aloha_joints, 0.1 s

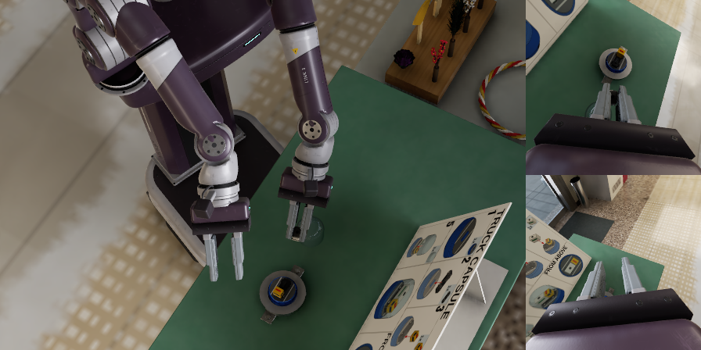R joints 0 -7 62 71 106 -27 96, 574 -289 263, 64 -44 -63, -58 -82 -1, 32. L joints -24 15 87 29 -117 -24 -80, 524 -109 85, 37 -56 -74, -79 -61 7, 15. Torso joints 745. Camera 1112 -473 1614, -42 22 -88, 60 80 -8
[-0.426, 0.269, 1.519, 0.499, -2.045, -0.412, -1.391, 0.16, 0.001, -0.120, 1.088, 1.238, 1.847, -0.479, 1.683, 0.34, 0.745]

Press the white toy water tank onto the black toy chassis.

[-0.407, 0.485, 1.354, 0.392, -2.036, -0.552, -1.564, 0.00, 0.001, -0.117, 1.080, 1.244, 1.847, -0.479, 1.684, 0.34, 0.744]
